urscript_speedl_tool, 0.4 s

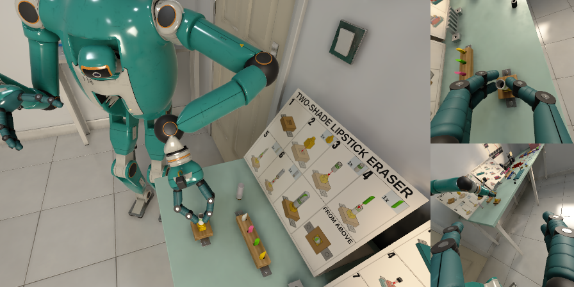R -466 401 494, 81 32 -48, -58 41 -70, 126, tips 0 -75 146, 12 74 147, -12 74 147. L -20 540 308, 34 76 -55, -94 31 -15, 10, tips 0 13 145, 12 -13 146, -12 -14 146. Base. Camera 615, 2 68 73, 100 -4 0

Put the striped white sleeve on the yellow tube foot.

speedl(in_tool([0.000, 0.000, 0.000, 0.00, 0.00, 0.00]), a=5) # right
rq_move(0) # right
set_thumb([0.000, 0.000, 0.000]) # right
set_index([0.000, 0.000, 0.000]) # right
set_middle([0.000, 0.000, 0.000]) # right
speedl(in_tool([-0.012, 0.005, 0.015, 0.00, 0.00, 0.00]), a=5) # left
rq_move(239) # left
set_thumb([0.000, 0.000, 0.000]) # left
set_index([0.000, 0.000, 0.000]) # left
set_middle([0.000, 0.000, 0.000]) # left
set_base([0.000, 0.000, 0.000])
